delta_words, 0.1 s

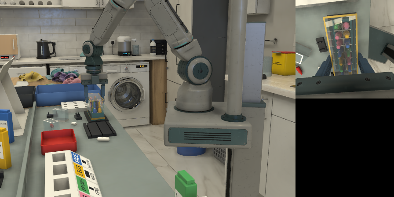R -235 297 1340, 0 100 0, 95 0 30, 58. Base. Camera 381, 0 21 98, 100 1 0

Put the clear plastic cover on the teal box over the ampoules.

R down 2 close 5 B500500500
